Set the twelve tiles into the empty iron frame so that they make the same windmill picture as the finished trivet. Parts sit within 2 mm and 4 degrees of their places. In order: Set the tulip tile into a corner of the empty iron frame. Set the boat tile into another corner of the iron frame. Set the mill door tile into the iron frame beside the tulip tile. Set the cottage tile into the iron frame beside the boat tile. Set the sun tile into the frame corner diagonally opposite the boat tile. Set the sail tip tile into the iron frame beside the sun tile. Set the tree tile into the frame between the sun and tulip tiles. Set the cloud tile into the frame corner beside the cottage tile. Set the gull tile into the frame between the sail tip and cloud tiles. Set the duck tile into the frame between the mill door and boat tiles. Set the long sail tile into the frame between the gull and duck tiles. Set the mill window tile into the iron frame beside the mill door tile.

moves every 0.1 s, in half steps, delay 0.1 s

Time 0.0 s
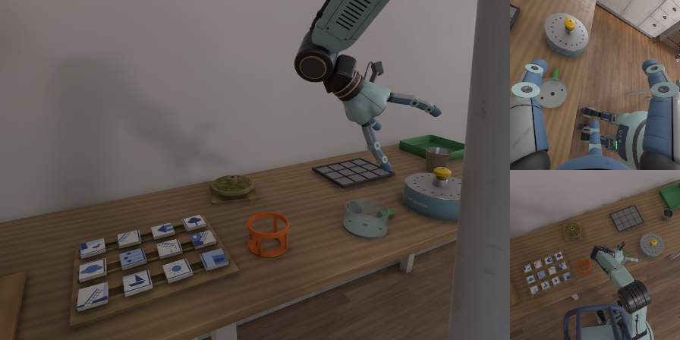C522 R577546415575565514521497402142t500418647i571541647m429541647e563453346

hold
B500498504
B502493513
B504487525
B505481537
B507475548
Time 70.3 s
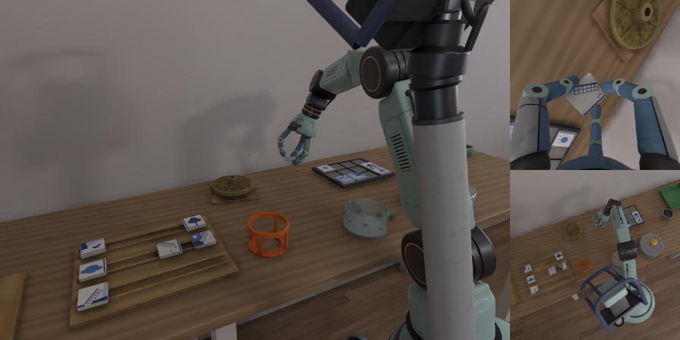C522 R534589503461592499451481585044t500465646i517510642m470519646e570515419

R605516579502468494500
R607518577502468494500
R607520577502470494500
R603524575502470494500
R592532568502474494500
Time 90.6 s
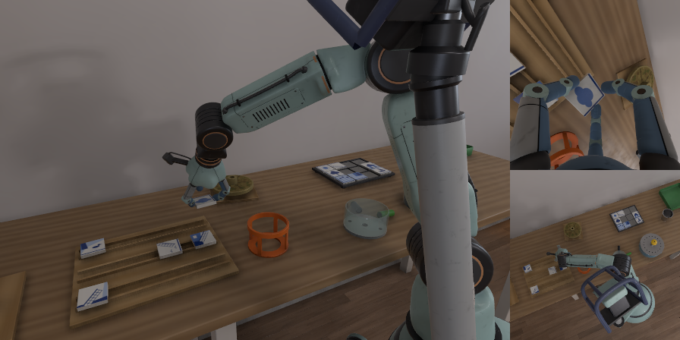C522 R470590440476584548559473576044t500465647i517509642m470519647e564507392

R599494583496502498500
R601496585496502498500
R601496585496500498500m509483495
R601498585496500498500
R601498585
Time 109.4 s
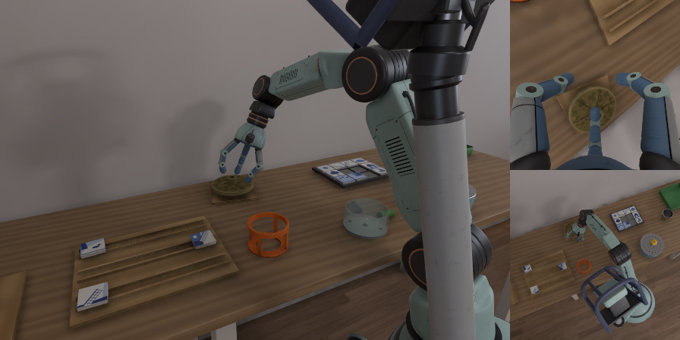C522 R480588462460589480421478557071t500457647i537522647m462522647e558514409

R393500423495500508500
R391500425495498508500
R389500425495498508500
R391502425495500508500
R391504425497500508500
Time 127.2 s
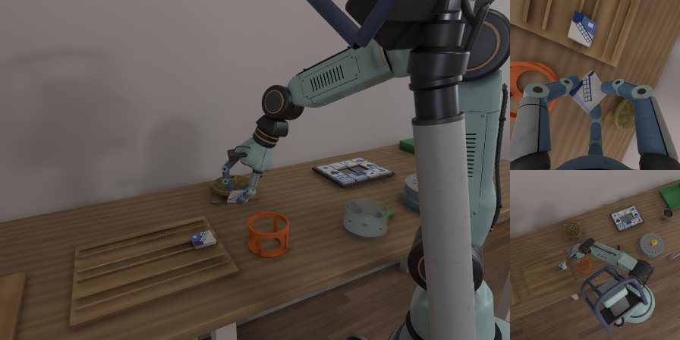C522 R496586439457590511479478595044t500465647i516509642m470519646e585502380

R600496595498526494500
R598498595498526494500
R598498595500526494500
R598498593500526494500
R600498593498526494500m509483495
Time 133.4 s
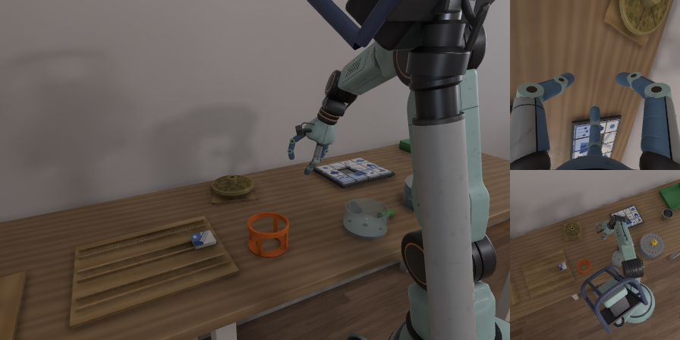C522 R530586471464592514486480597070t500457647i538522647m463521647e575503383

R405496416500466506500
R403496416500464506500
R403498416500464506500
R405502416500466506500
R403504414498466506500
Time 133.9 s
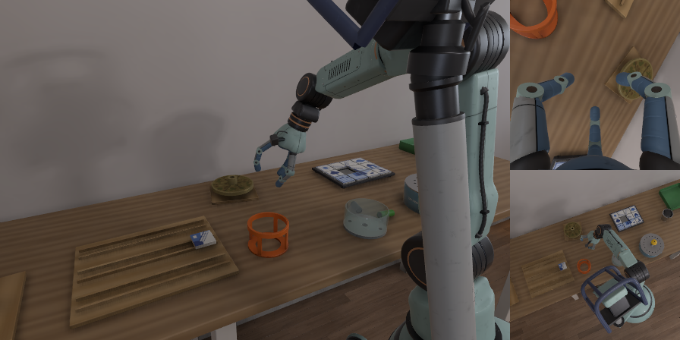C522 R507585451458591503459478589070t500457647i538522647m463521647e580502381

R403506414498466506500
R403508416498464506500
R405512416498464506500
R405518416498466506500
R413528424498470506500
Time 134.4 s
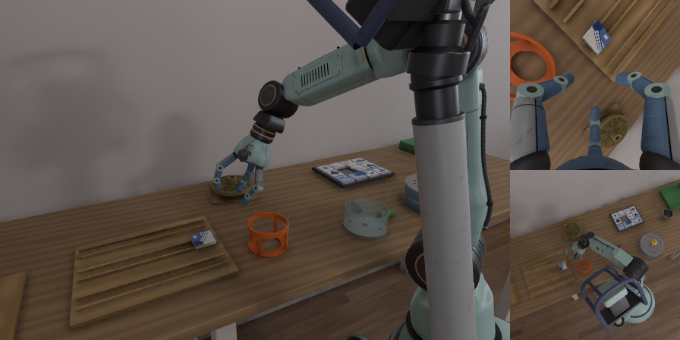C522 R482588427456589489434477572070t500457647i538522647m463521647e575504388

R426542437498474506500
R451546457498482504500
R475542478498490502500
R490530493
R498516500
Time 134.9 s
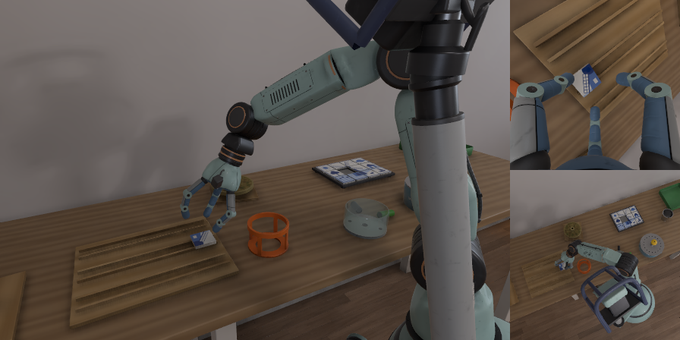C522 R468598415457588480423476560070t500457647i538522647m463521647e565507393

hold
hold
hold
R490518493
R483536489500498500500
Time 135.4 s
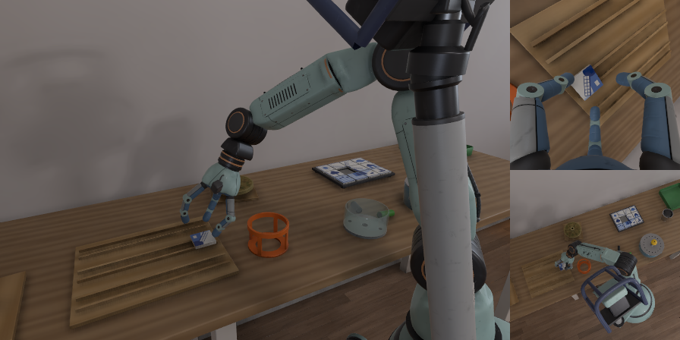C522 R467600414456588480424476560070t500457647i538522647m463521647e564507394

R489538491
R496528498
R500514500
R500506500
hold
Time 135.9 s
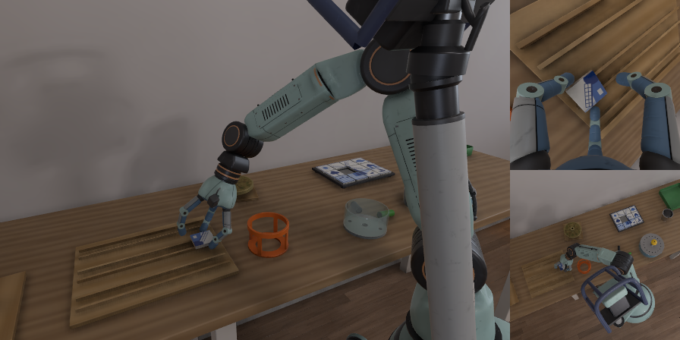C522 R465607413456588479423476559070t500457647i538522647m463521647e561509395

hold
Rt500512500i490494500m511494500
hold
Rt500507500i490494500m506497500
Rt500501498i499500499m503496498
Rt500505497i496498498m508492496
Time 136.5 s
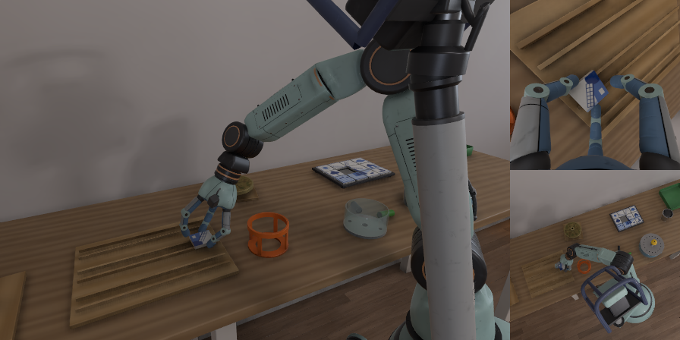C522 R465607413456588479423476559054t500464648i528516647m469520648e561509395

Rt500510496i492496496m512489494
Rm511491496
Rt500514497i493496498m511489496
Rt500513497m510487496
hold
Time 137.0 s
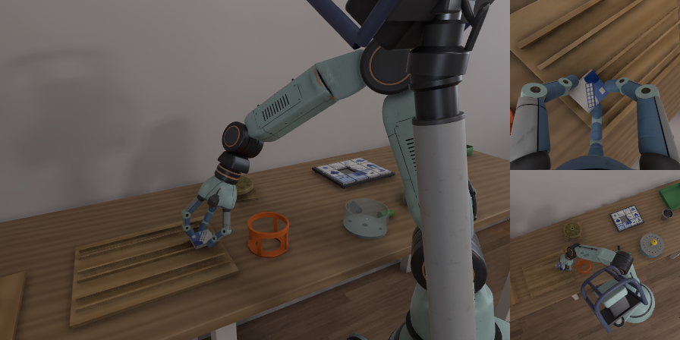C522 R465607413456588479423476559046t500465646i520512643m472521646e561509395

hold
R500482500m510485496
R504462504500504500500
R519442519500516498500m509484496
R538432538500530496500
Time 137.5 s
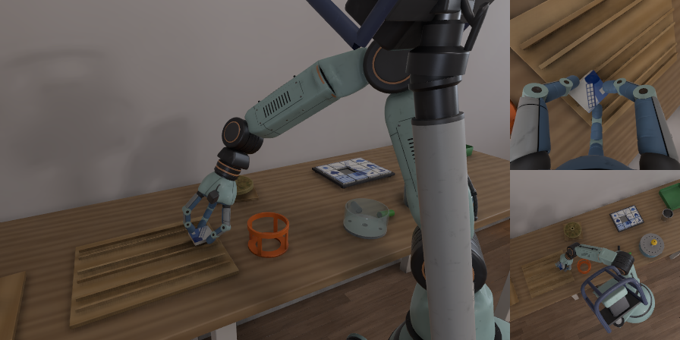C522 R466601414456588480425476561045t500465646i518511643m472521646e565507393

R558440560500548496500
R573458575500562494500
R581474583500566494500
R583482585501568492500
R583488583501568492500
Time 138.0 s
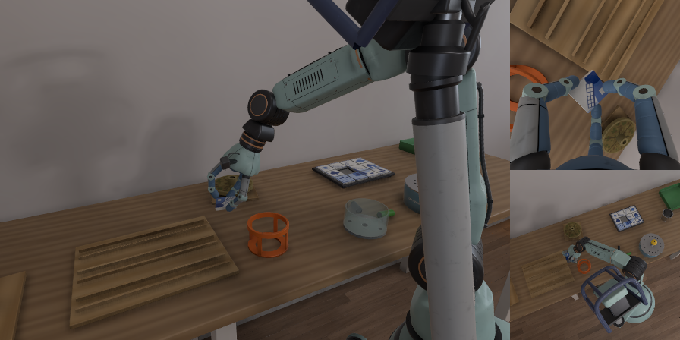C522 R484589433455589502462479590045t500465646i518511643m471520646e580503385

R585492584501568492500
R587496584499568492500
R585498584498568494500m510484495
R587502586498568494500
R587502584496568494500
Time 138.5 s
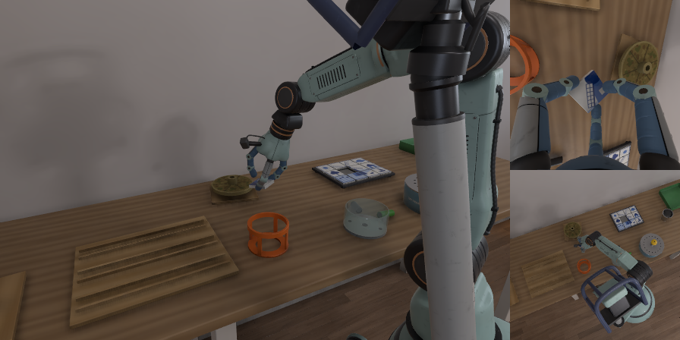C522 R510587458471592526528482594045t500465646i518511643m470520646e582502380

R589502584496568494500
R589504584496568494500
R589506582494568496500
R591508582494568496500
R591508582494568496500
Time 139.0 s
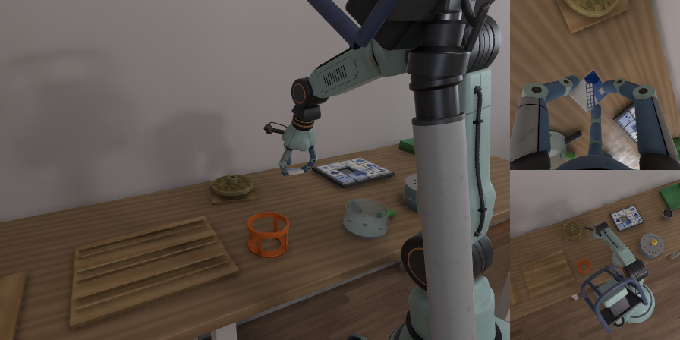C522 R532588478491594532574484565045t500465646i518511643m470520646e575504386

R591510582496568498500
R593512580496568500500
R591512578494568500500m509483495
R591514578494568500500
R591518578496568500500
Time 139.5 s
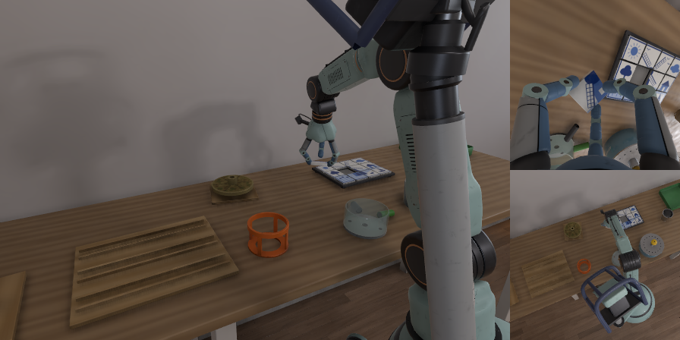C522 R557590499511596526599487510046t500465646i518511643m470519646e570509404

R591520576496568502500
R589524574496566502500
R580532565498560502500
R569538555498552502500
R544538533500532502500
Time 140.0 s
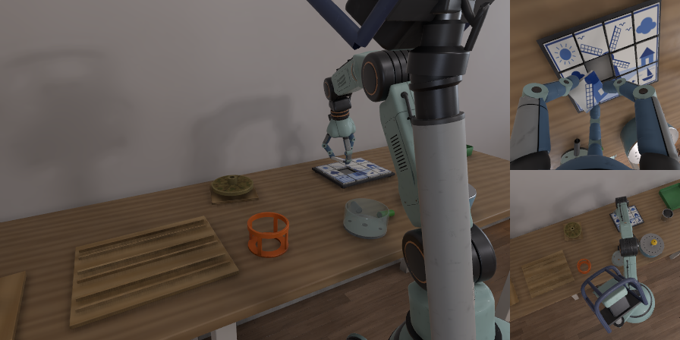C522 R581597518520597512587488452046t500465646i518511643m469518646e573520427

R521534515500514500500
R506520504
hold
R498500500502500500500
hold
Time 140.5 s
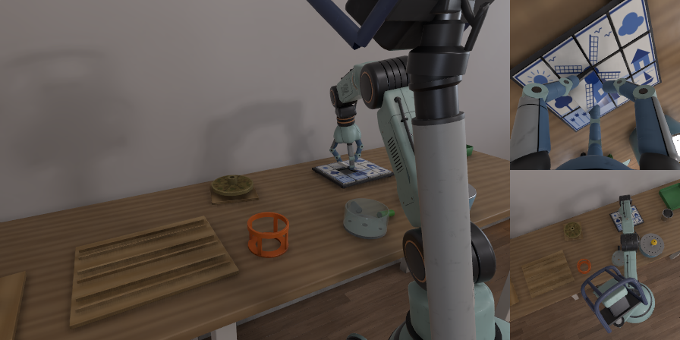C522 R585603521520597509582489443046t500465646i518511643m469518646e574522431

R500500500
R500502500
R502508498498500500500
R502514498m512485495
R502516500
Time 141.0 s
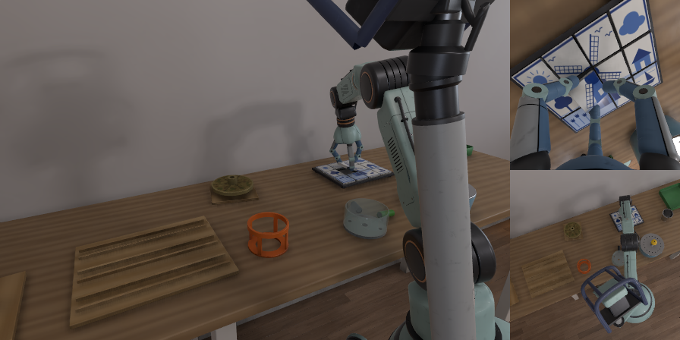C522 R585605521520597509582488443046t500465646i518511643m469518646e574522431

R500514500
hold
R500502500
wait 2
Rt500506499m506493498
Rt500499500m501500500
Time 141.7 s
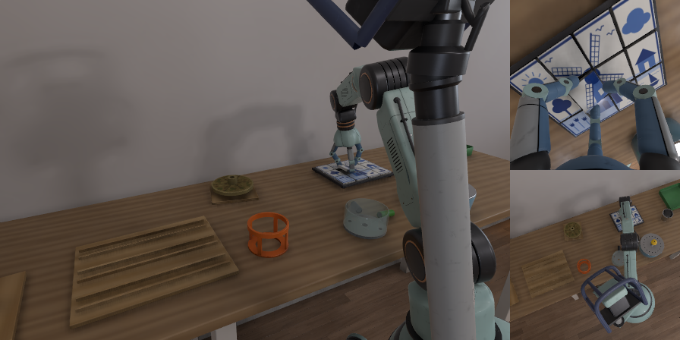C522 R585606521520597509582488443046t500465646i518511643m469518647e574523432

Rt500498500i502501500m498501500
Rt500497500i503502500m497501500
hold
hold
Rt500501500i506504502m501499500
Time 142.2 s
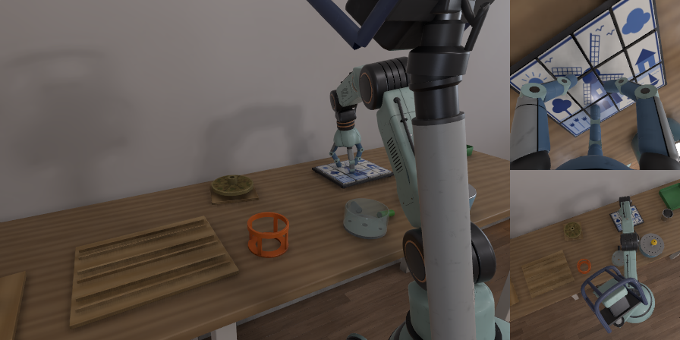C522 R585606521520597509582488443053t500461647i521512643m466520647e574523432

Ri509505503
Ri509505503m501499500
Ri507503502
Ri504502501
R500492500
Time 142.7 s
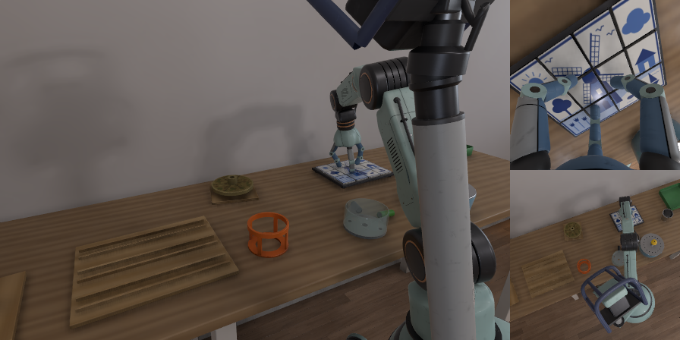C522 R585606521520597509582488443059t500462647i531518646m467520647e574523432

R498476500500500498500i502501500
R488454495503500492500t500488500i511506500m490505500
R473436486507500484500t500486500i513508500m488507500
R457426479514500475500
R446430472516500467500t500495500
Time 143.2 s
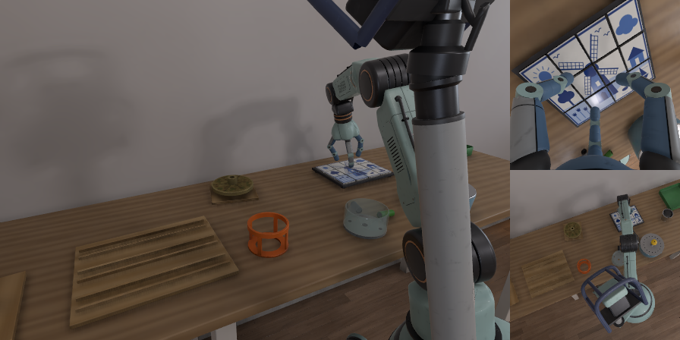C522 R580593518531594515580483442084t500449647i543525646m457525647e570519425

R449442477514500471500i502501500
R469456486509500481500
R488474495
R496488498
R500498500500500500500
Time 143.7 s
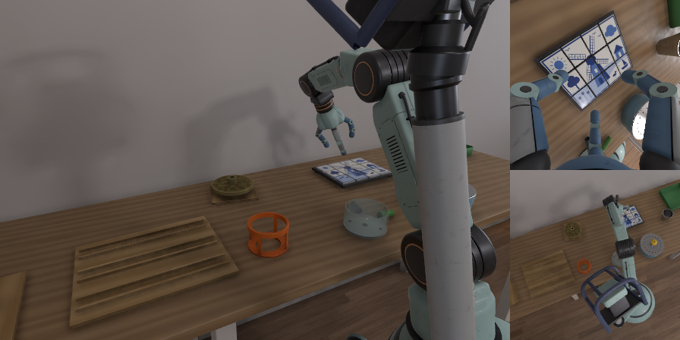C522 R573582515545587522577475441088t500448647i545526646m455526647e567516419

hold
hold
hold
hold
hold
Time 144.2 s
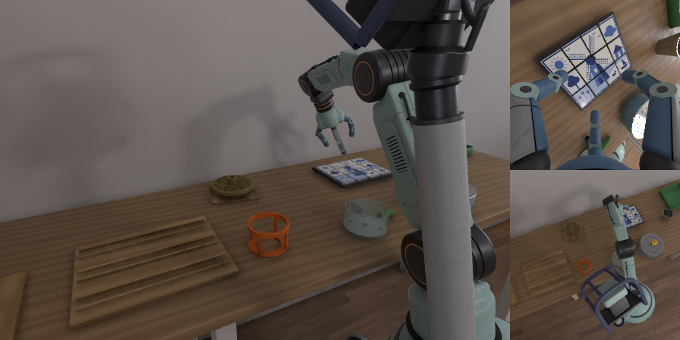C522 R573582515545587522577475441088t500448647i545526646m455526647e567516419

hold
hold
hold
hold
hold
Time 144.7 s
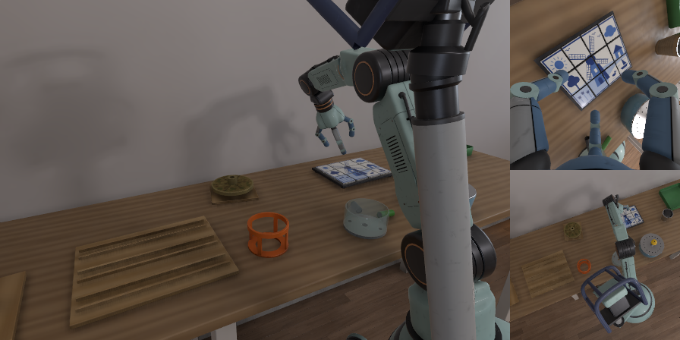C522 R573582515545587522577475441088t500448647i545526646m455526647e567516419

done
